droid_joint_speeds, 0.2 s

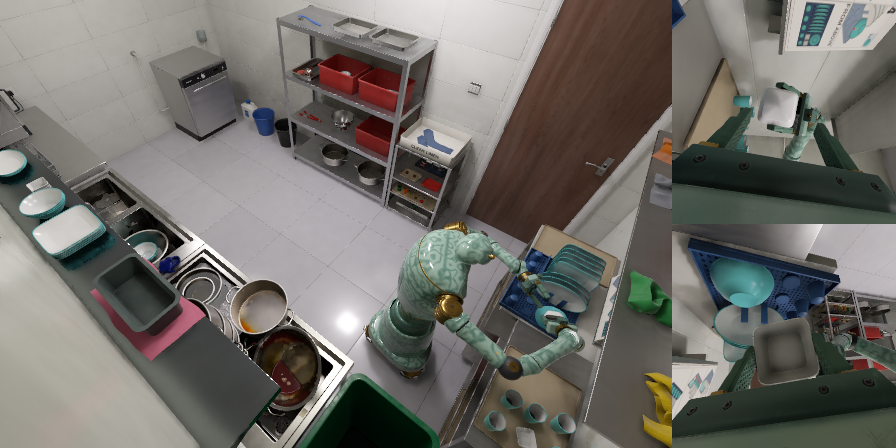R joints 96 36 -76 80 143 -76 -39, 593 -71 1028, 3 78 -62, -99 -6 -12, 75. L joints 51 36 -47 114 67 -20 -97, 555 13 1033, 52 -85 5, -12 -1 99, 88. Torso joints 253. Base. Camera -202 -1011 2499, -19 62 -76, 95 30 1

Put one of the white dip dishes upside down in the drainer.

[-0.01, 0.00, 0.00, 0.00, 0.03, 0.00, 0.04, 0.41, 0.00, 0.00, 0.00, 0.00, 0.00, 0.00, 0.00, 0.20, 0.000, 0.000, 0.000, 0.00]
